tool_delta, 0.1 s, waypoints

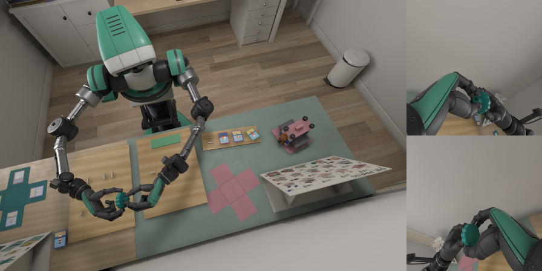R -328 719 89, 98 6 20, 19 12 -97, 54, tips 15 11 125, 23 80 125, 6 80 125, -10 40 67, -21 39 59. L -295 716 91, -98 5 -18, -18 3 98, 10, tips 15 -30 125, 23 -55 125, 7 -54 125, -11 -43 56, -22 -42 51. Base. Camera 1021, -3 90 43, 100 4 0

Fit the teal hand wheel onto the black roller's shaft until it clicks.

R500499500500500500495t500503500i500499500m500499500r500500500l500500500 L500500500500500500490t500486496i498508497m499507496r501501500l501501501 B500500500
